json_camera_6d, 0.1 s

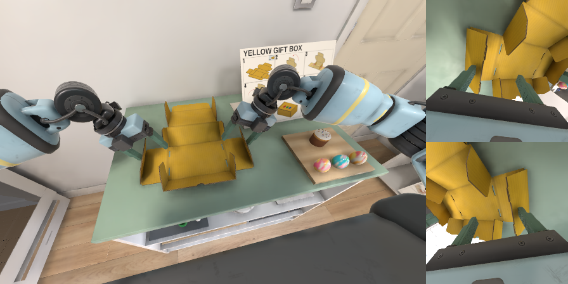R 82 -11 486, -41 64 65, 90 16 41, 88. L -194 27 456, 39 53 76, 90 -38 -20, 88. Base. Head -12 50. Camera 453, 0 -64 -77
{"right": {"position": [0.082, -0.011, 0.486], "rotation": [-0.156, -0.754, 0.638, 0.898, 0.160, 0.409], "gripper": 0.088}, "left": {"position": [-0.194, 0.027, 0.456], "rotation": [-0.181, -0.762, 0.622, 0.905, -0.377, -0.199], "gripper": 0.088}, "base": [0.000, 0.000, 0.000], "head": [-0.209, 0.872]}

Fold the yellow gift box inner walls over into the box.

{"right": {"position": [0.094, 0.000, 0.503], "rotation": [-0.156, -0.756, 0.635, 0.973, -0.007, 0.230], "gripper": 0.088}, "left": {"position": [-0.206, 0.040, 0.470], "rotation": [-0.178, -0.757, 0.629, 0.972, -0.234, -0.006], "gripper": 0.088}, "base": [0.000, 0.000, 0.000], "head": [-0.212, 0.871]}
